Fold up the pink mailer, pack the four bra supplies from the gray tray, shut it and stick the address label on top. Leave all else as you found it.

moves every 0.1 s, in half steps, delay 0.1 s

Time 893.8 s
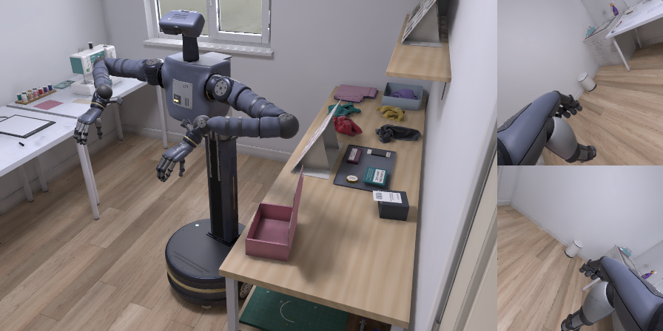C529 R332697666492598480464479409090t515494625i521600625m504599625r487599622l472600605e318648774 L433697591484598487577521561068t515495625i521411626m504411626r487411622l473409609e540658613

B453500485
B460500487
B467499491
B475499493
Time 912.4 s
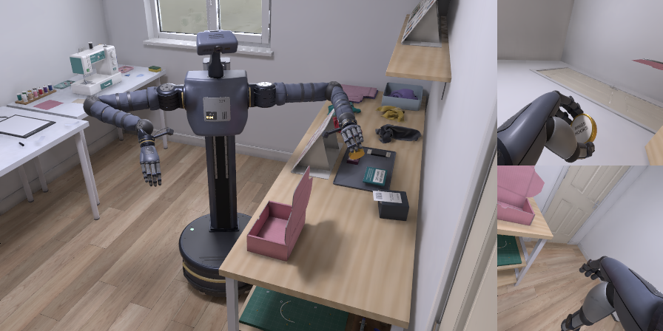C529 R407720616507598480532479408090t515494625i521600625m504599625r487599622l472600605e326671688 L600679599524551417540572556051t515489624i520423625m504421625r488429621l473410609e599668733

L431440444507510531500t500488499i501508499r500501500
L407420434511510545500
L390402434516510557500
L385396445519510562500
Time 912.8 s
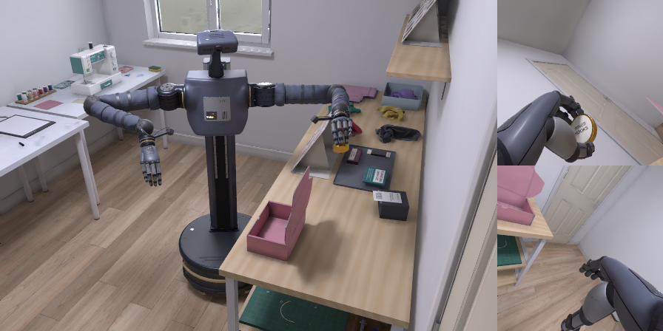C529 R407720616507598480532479408090t515494625i521600625m504599625r487599622l472600605e326670688 L581664586501561421523577560051t515489624i521423625m505421625r488429621l473410609e601666718

L385396459521508563500e486460414
L389398473521506563500e483454426
L392398484521504561500e478456429
L392404491523504557500e474456434
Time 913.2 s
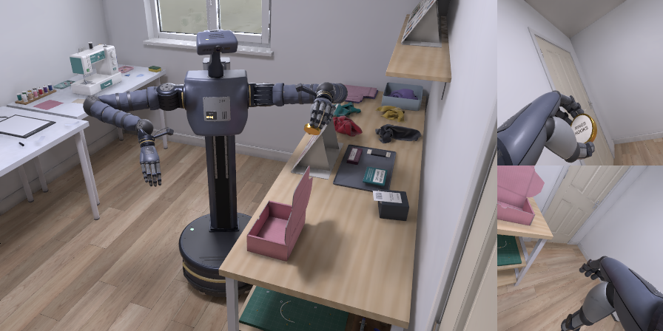C529 R407720616507598480532479408090t515494625i521600625m504599625r487599622l472600605e326670688 L554641578465565433491569572051t515489624i521423625m505421625r488429621l473410609e598658699

L392408497519502554500
L396410506519500549500
L399414516516500543500
L402418521514500538500
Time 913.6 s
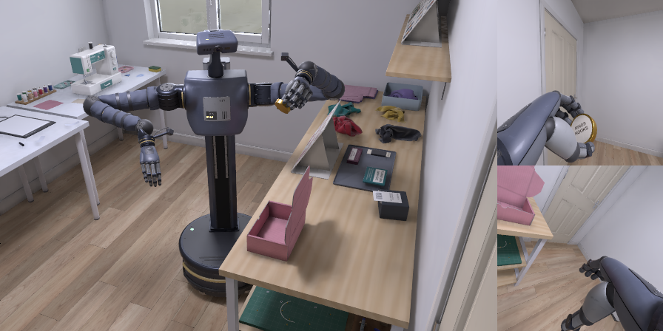C529 R407720616507598480532479408090t515494625i521600625m504599625r487599622l472600605e326670688 L527618580438555444467547582051t515489624i521423625m505421625r488429621l473410609e589646683

L409426525513500533500
L419436528510500528500
L429446527508500523500
L440456526507500517500
